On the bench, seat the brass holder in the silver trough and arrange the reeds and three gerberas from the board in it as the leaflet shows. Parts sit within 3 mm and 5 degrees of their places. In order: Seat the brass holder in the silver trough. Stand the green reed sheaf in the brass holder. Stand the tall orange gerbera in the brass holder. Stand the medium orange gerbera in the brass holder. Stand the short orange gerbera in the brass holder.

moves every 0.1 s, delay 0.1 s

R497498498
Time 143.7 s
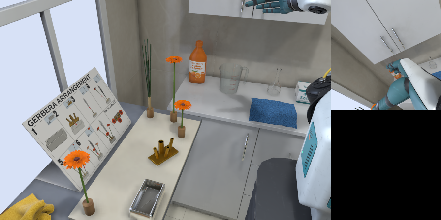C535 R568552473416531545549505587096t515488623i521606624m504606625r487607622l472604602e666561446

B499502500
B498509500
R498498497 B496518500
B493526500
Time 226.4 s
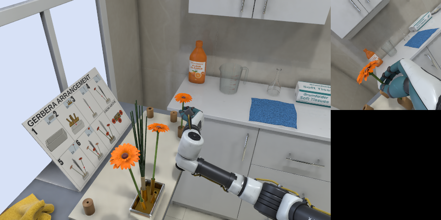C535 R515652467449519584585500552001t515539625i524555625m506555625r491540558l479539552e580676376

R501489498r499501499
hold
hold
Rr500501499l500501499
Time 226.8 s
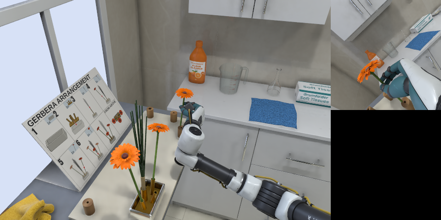C535 R515650467449519584585500552001t515539625i524555625m506555625r490541557l479540552e579675376

hold
R501498493
R500497483501498501500
R499496470501497502500
R500495460502496502500
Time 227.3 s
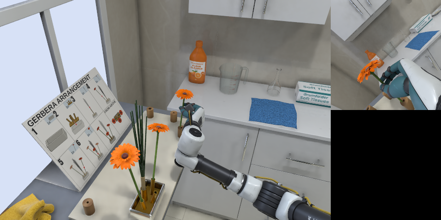C535 R514650463447518583585500553001t515539625i524555625m506555625r490542556l478541551e582677376

R501496452503494502500
R502499447503493503500
R502500444503492503500
R502500443504492503500
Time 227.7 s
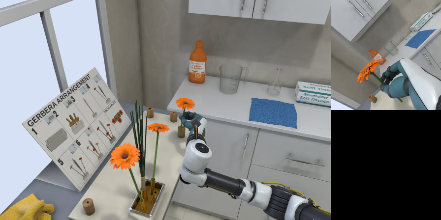C535 R514650443440513579580501560001t515539625i524555625m506555625r490542556l478541551e591682376

R502499443504490503500
R501499443504489503500
R499498444503488502500
R496498445503487502500
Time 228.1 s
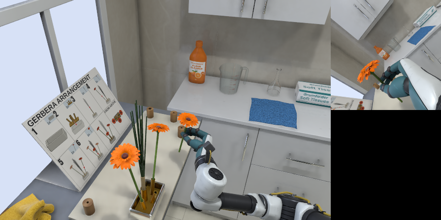C535 R514650417428506569569500572001t515539625i524555625m506555625r490542556l478541551e596690370

R493496445504486502500
R489494446504485502500
R485492448504484502500
R481491453503484502500
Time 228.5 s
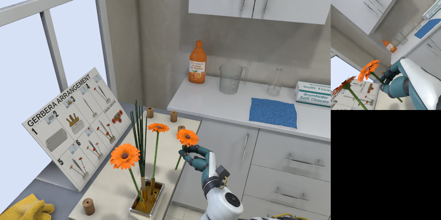C535 R510649397417502555555498583001t515539625i524555625m506555625r490542556l478541551e593703355

R480492460503485502500
R480493468503487501500
R484493476502490501500
R487494483501492501500
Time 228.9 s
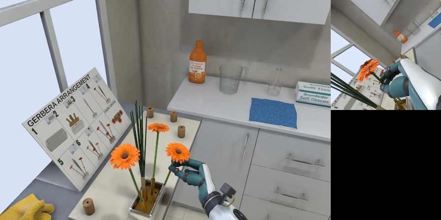C535 R501646381408499538538496592001t515539625i524555625m506555625r490542556l478541551e586709339

R492496489501495500500
R496497494501497500500
hold
R501498499
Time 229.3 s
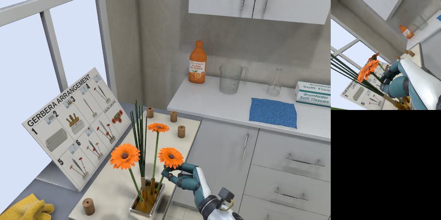C535 R498645378405498532532495595001t515539625i524555625m506555625r490542556l478541551e585710337

hold
hold
R500500499
R499503499501500500500
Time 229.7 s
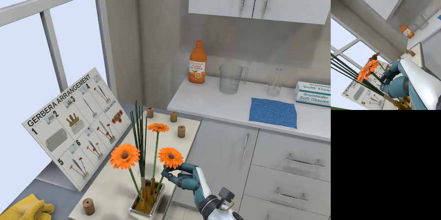C535 R498645378405498532532495595001t515539625i524555625m506555625r490542556l478541551e585710337

R499504500
R499504500
R499504499
R499504499
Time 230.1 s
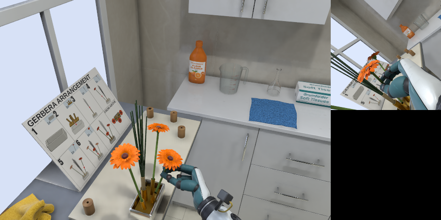C535 R497648378405498532532494594001t515539625i524555625m506555625r490542556l478541551e587710337

R500504499t500511496i498494497m500492496r500501499
R500504500
R499504500
R499504499
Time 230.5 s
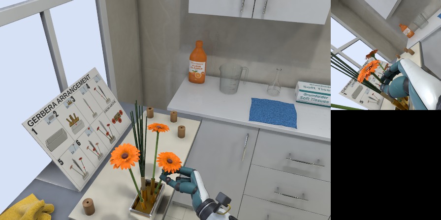C535 R497650378405498532532494595001t515538625i523555625m507554625r490543556l478541551e588710337

R499504499i500496499m499494497
R500504499
R500504499
R499504499
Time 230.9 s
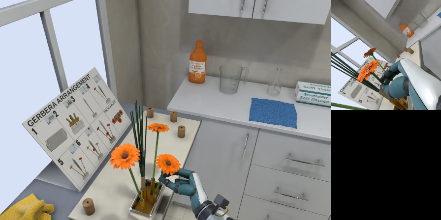C535 R496653378405498532532494594001t515538625i524555625m506554625r490543556l478541551e590711337

R499504499
R499504500
R499503500
R499503499
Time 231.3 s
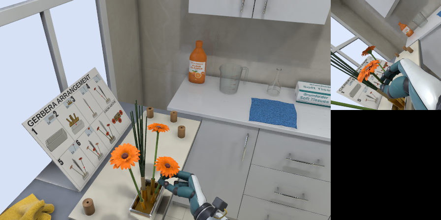C535 R495655379405498532532494594001t515538625i524555625m506554625r490543556l478541551e591711337

R500504499
R500504499
R499504500
R499504499
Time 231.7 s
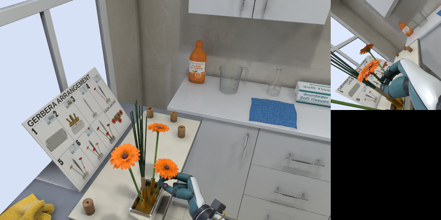C535 R495657379405498532532494594001t515538625i524555625m506554625r490543556l478541551e592712337

R499504499
R500504499
R500504500
R499503500
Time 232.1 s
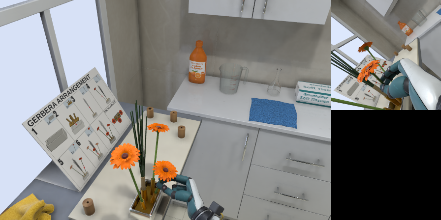C535 R494660379405498532532495594001t515538625i524555625m506554625r490543556l478541551e593712337

R499502499
hold
R501500499
hold
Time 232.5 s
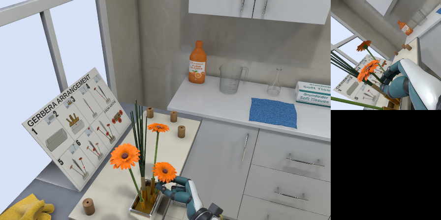C535 R494661379405498532532494594001t515538625i524555625m506554625r490543556l478541551e593712336

Ri499495498m499493496
Rt500509498i499496499m499494498
Rt500503499i500499499m500498499
Rt500499500i500501500m500501500
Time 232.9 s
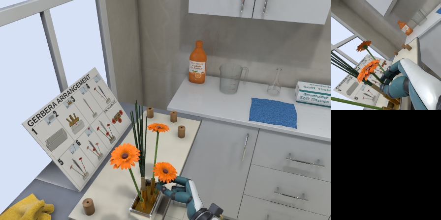C535 R494661379405497532532494594002t516538625i524555625m506554625r490543556l478541551e593712337

Rt500497500i500503500m500503500
Rt499495500i500505500m500505500
Rt499483499i500517500m500518500r500499504l500499503
Rt499483499i500516500m500518500
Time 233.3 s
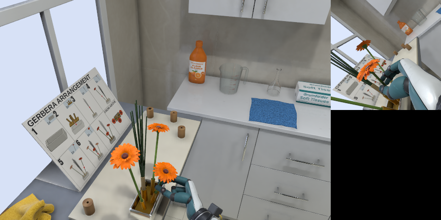C535 R493661379405498532532494594015t515532625i524562625m506561625r490542556l478541551e593712337

Rt500487499m500513500r500498507l501498506
Rt500495500r500499503l500499503
hold
Rr500500502l500500502
